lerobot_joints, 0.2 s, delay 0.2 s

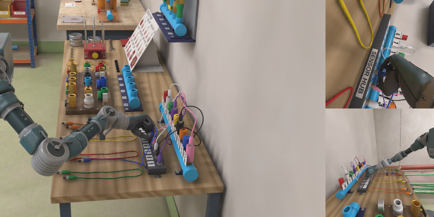R joints 45 38 -65 102 -2 -48 -4, 648 -86 41, 77 -40 -50, 47 88 2, 0, tips 14 37 105, 18 60 109, 6 45 62, -10 43 56, -22 41 51. Torso joints 646. Base. Camera 369 -1564 915, 18 88 -44, 98 -18 5
{"j1.pos": 44.7, "j2.pos": 37.9, "j3.pos": -64.9, "j4.pos": 102.4, "j5.pos": -1.9, "j6.pos": -48.2, "j7.pos": -4.1, "grip.pos": 0, "thumb_x.pos": 14.3, "thumb_y.pos": 37.3, "thumb_z.pos": 105.1, "index_x.pos": 18.0, "index_y.pos": 60.2, "index_z.pos": 109.4, "middle_x.pos": 6.2, "middle_y.pos": 45.2, "middle_z.pos": 62.5, "ring_x.pos": -10.0, "ring_y.pos": 43.1, "ring_z.pos": 55.8, "little_x.pos": -21.7, "little_y.pos": 41.4, "little_z.pos": 50.8, "t1.pos": 645.6, "forward.pos": 0.0, "left.pos": 0.0, "turn_left.pos": 0.0}

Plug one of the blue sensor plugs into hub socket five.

{"j1.pos": 45.4, "j2.pos": 37.7, "j3.pos": -65.2, "j4.pos": 102.6, "j5.pos": -1.0, "j6.pos": -49.2, "j7.pos": -4.9, "grip.pos": 0, "thumb_x.pos": 16.5, "thumb_y.pos": 44.0, "thumb_z.pos": 101.2, "index_x.pos": 19.8, "index_y.pos": 50.4, "index_z.pos": 104.3, "middle_x.pos": 6.2, "middle_y.pos": 44.4, "middle_z.pos": 63.0, "ring_x.pos": -10.1, "ring_y.pos": 43.4, "ring_z.pos": 55.6, "little_x.pos": -21.3, "little_y.pos": 41.4, "little_z.pos": 50.7, "t1.pos": 645.7, "forward.pos": -0.1, "left.pos": -0.1, "turn_left.pos": 0.0}
